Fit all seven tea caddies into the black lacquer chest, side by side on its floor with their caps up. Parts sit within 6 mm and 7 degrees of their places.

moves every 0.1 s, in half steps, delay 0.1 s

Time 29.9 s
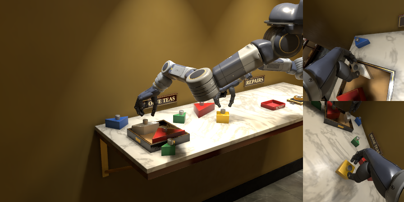C518 R589628629500600500400500505036t515521624i524572625m506573625r490540566l479539560e690587646 L493624594500600500598500480035t515479624i524429626m506429625r490458559l478459554e541569512

L590492571500490500500r500503504l500500503e503504569
L592500571500492500500r500502504l500500502e508506576
L591502569500490500500e513506579
L588502567500490500500r500500502l501500501e519504584
L582508561500492500500l501500501e523502579
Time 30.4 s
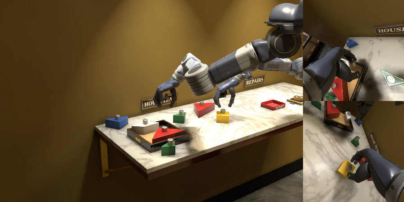C518 R589628629500600500400500505036t515521624i524572625m506573625r490540566l479539560e690588646 L516621613500600500599500489038t515480624i524427626m506427625r490460565l478460558e542570530

L573514553501494498500
L556520542501494498500
L539526529500496500500
L522524514500498500500
L509518505
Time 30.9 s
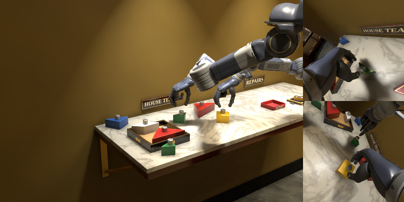C518 R589628629500600500400500505036t515521624i524572625m506573625r490540566l479539560e690587646 L534626626500600500600500495038t515480624i524427626m506427625r490460566l479461559e549572547

L503510500
hold
hold
hold
L501508498t500495500i499506500m500505500
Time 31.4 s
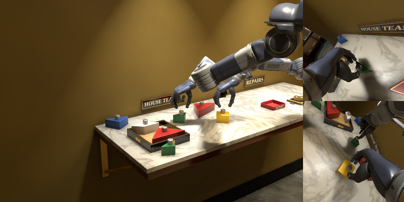C518 R589628629500600500400500505036t515521624i524572625m506573625r490540566l479539560e690588646 L535629627500600500600500495038t515480624i524427626m506427625r490460566l479461559e550573548

L501518498
L501524498i500506500m500505500
L500524497t499496500i500506500m500505500
L500520497i500506500m500505500e503502503
L501514498t500496500i500506500m500505500e502498504
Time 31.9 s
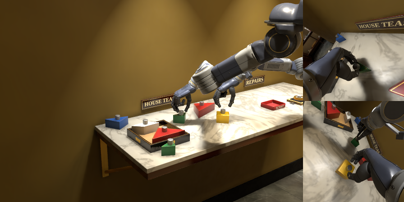C518 R589628629500600500400500505036t515521624i524572625m506573625r490540566l479539560e690587646 L535634627500600500600500495024t515474624i524435626m506434625r490460566l479461559e552575548

Lt500496500i500507500m500505500
Lt500496500i500507500m500505500
Lt500496499i499503499m500502499
Lt501488496i499505497m500504497r500499498l500500498
Lt502480494i498508496m499507496r500500497
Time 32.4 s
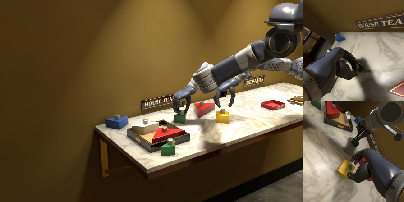C518 R589628629500600500400500505036t515521624i524572625m506573625r490540566l479539560e690587646 L535635627500600500600500495018t515472625i524441626m506439625r490460566l479461559e552575548

L500500497i498509496m499508496r500500497l501500497
L500496497t502481494i498511496m499509496r500500497
L501482498m500510496r500500497l501499498
L501464498r500500497l500500498
L500440497r500500497l500500498
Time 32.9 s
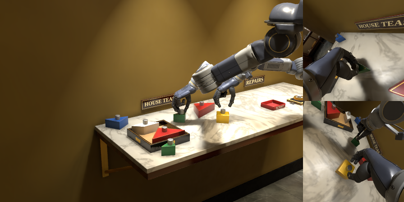C518 R589628629500600500400500505036t515521624i524572625m506573625r490540566l479539560e690587646 L535633627500600500600500495015t515470624i524441625m506439625r490460561l479460555e552574548

L500420494500504500500
L496416475500524500500r500499497l500499498e464472463
L491424452500544500500e452474421
L487450436500558500500e459486392
L487474430500566500500r500499499l500499499e471494376
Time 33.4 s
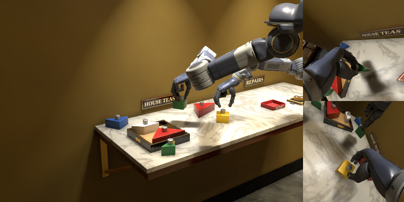C518 R589628629500600500400500505036t515521624i524572625m506573625r490540566l479539560e690588646 L533614621500600500596500472015t515470624i524441625m506439625r490459557l478459552e544568539

L486490429500570500500e483492371
L486496431500570500500
L486500431498570499500r499498499
L487500430498570499500
L487500430500568500500e513466407
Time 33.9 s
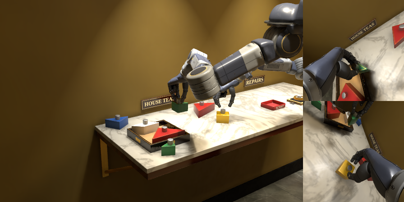C518 R589628629500600500400500505036t515521624i524572625m506573625r490540566l479539560e690588646 L529612602500600500558500419015t515470624i524441625m506439625r490458556l478458551e541566504

L484500433500566500500
L485502439500562500500
L488504444500556500500
L491518452500540500500
L495532463500520500500
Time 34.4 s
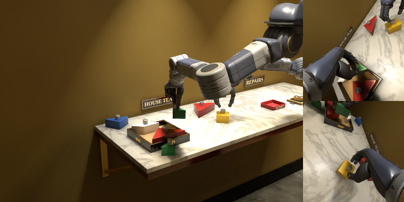C518 R589628629500600500400500505036t515521624i524572625m506573625r490540566l479539560e690587646 L525613585499600500506500400015t515470624i524441625m506439625r490457556l478458551e545559484

L497532479500508500500
L499524492
L503512497
hold
hold
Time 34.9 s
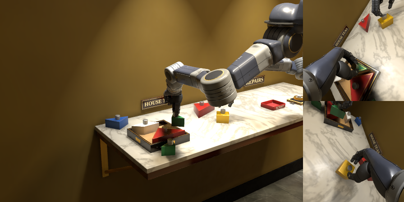C518 R589628629500600500400500505036t515521624i524572625m506573625r490540566l479539560e690587646 L524620581500600500500500400015t515470624i524441625m506439625r490457556l478458551e548564482

hold
hold
L503498503
hold
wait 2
R499508502t500505500i500495500m500495500 L503504497500504500500
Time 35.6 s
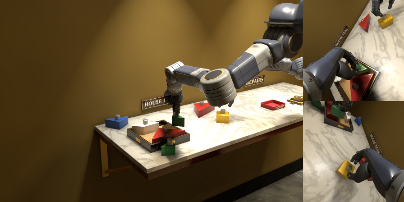C518 R589628629500600500400500505036t515521624i524572625m506573625r490540566l479539560e690587646 L525620581500600500500500400015t515470624i524441625m506439625r490457556l478458551e548564482

R497520503 L504508495498508499500
R499526502m500495500 L503514497498506499500
R502526501t500504500i500495500m500495500 L501520498
R503520500t500504500m500495500 L503522497e502506501
R503514500t500504500i500495500m500495500 L502522494
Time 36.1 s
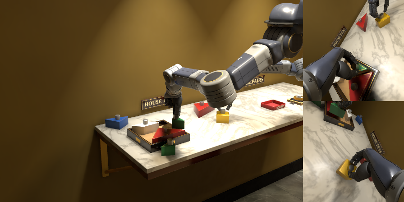C518 R588633629500600500400500505025t515526624i524567625m506567625r490540566l479539560e690589645 L525623581500600500496500400015t515470624i524441625m506439625r490457556l478458551e549565483

R503508500t500504500i500495500m500495500 L502530494
Rt500501500i500495500m500499500 L505536497
Ri500499500m500499500 L506530500
Rt500509498i499497499m500496498r500500499l500500499 L506518500
Rt501516495i498495498m500492497r500500497l500500497
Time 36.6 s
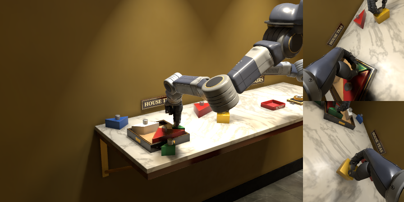C518 R588635629500600500400500505019t515528625i524561626m506563626r490540566l479539560e691590644 L525632580501600500496500400015t515470624i524441625m506439625r490457556l478458551e550569483

Rm500493497l501500497 L503500500
Ri499493498m500492497r500500497
R501498498t501514496r500500497l501501498
R501496498t501515496l501500498e496494507 Lt502486496i498508498m500507498
R501484498r500500497l500500498 Lt500495499i499503499m500502499
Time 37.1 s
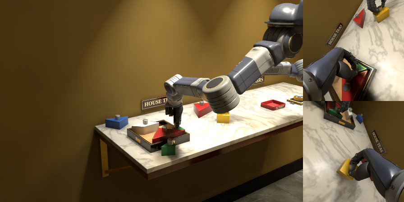C518 R588636630500600500400500505016t515530624i524561625m506562625r490540562l479540556e691590644 L526633580500600500496500400015t515470624i524441625m506439625r490457556l478458551e551570483

R501466498m500491497l500500498 Lt500501500i500499500m500499500
R501442498r500501497l500500498 Lt500502500i500498500m500498500
R498424499t501516495i499492497m499491496l500501498 L503496497t500503500i500497500m500497500
R478414486t502518494i498491497m499490496l500501498 L503484497t500504500i500496500m500496500
R453416472t502520493m499489495r500501499e419466535 L501470496t500508500i500489500m500491500r500502504l501502502
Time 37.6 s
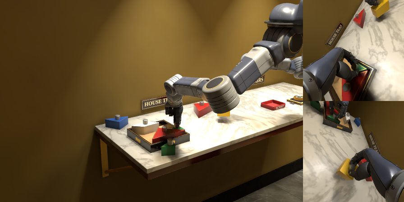C518 R588624629500600500400500505016t515531624i524561625m506562626r490540558l479540553e689586648 L526632580500600500496500400020t515473624i524438626m506436625r490457556l478458551e551570483

R428444455l500501499e395468525 L496456483500490500500t500505500r500501503l500501503
R409474446500502500500r499501499e383476506 L491450465502478501500r500502507l501502506e510470461
R401492440r499501499e382480489 L485460439502464501500r500500504
R401498440e387480477 L481476419500452500500r500500504l500500503
R401500440500502503500e393478467 L480490411500446500500i499500500r500500502l500500502
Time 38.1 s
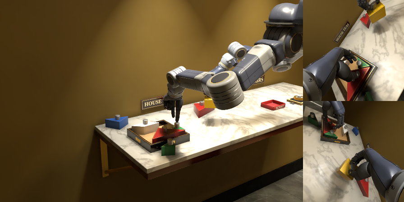C518 R567611617501600500400501506015t515531624i524561625m506562626r490542556l478541551e660578652 L523622572500600500512500401036t515479624i524428626m506427625r490459562l479461557e554564474

R401500442e397474460 L480500413500446500500r500500502
R400500444500502503500e402470451 L482508420500450500500
R400502444e407468442 L483514432500456500500r500500501l501500501
R400502444500502503500e411466432 L488522444498466499500r500501501
R403502447e417464424 L493526459498474499500
